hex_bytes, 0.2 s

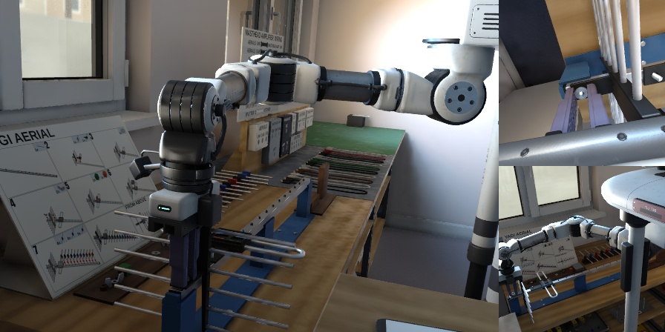R -71 286 619, 0 100 0, 36 0 93, 16. Base. Camera 410, 1 21 98, 100 -6 0

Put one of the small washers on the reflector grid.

80D7F980A7EF7FD7FFC30800800800
